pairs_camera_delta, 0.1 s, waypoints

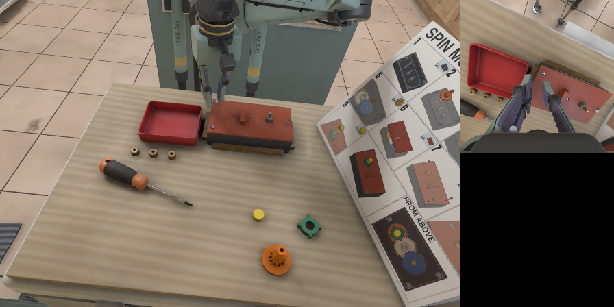R -36 -132 632, -8 62 78, 95 -19 24, 19. Base. Camera 516, 7 -63 -78

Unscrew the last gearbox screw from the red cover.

position x=-2 y=+10 z=-13 rotation rx=-4.2 ry=+33.1 rz=+40.9 | base forward=+0 left=-1 turn_left=+0.0
